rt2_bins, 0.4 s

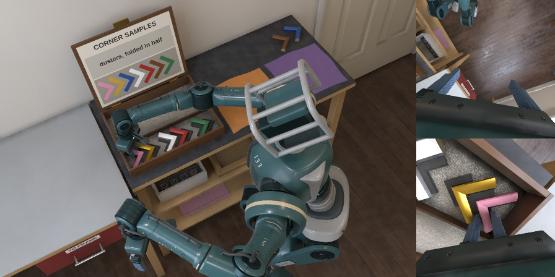R 620 -73 26, 2 -1 -100, 12 99 -1, 24. L 386 388 305, 0 0 -100, 0 100 0, 110. Base. Camera 39 806 1521, 17 -54 -83, -98 -19 -8

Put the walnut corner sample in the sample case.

0 126 127 150 128 127 128 177 128 128 128 128 128 128 0 128 128 128
